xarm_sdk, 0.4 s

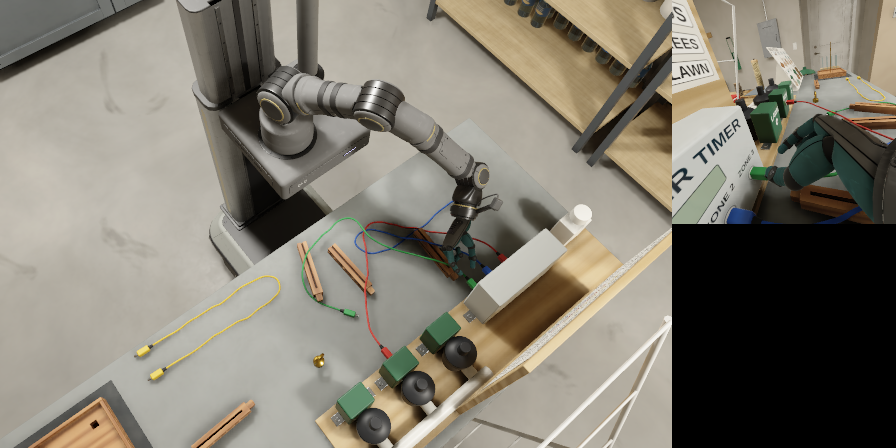R 600 111 93, 81 -13 -57, -16 -99 0, 13, tips 13 21 104, 13 57 105, 6 38 53. Base. Camera 767 -477 1350, -32 30 -90, 63 78 4
arm.set_servo_cartesian([600.3, 110.5, 92.6, -179.7, -55.0, -9.2])
arm.set_gripper_position(142)
arm.move_thumb(12.9, 21.1, 103.9)
arm.move_index(12.8, 56.6, 105.4)
arm.move_middle(5.7, 37.8, 53.2)
base.move(0.0, 0.0, 0.0)

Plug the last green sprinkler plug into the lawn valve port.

arm.set_servo_cartesian([552.4, 110.9, 126.1, -179.7, -54.9, -9.4])
arm.set_gripper_position(209)
arm.move_thumb(12.9, 17.1, 104.9)
arm.move_index(12.3, 61.3, 105.5)
arm.move_middle(4.7, 37.7, 60.6)
base.move(0.1, 0.0, 0.0)
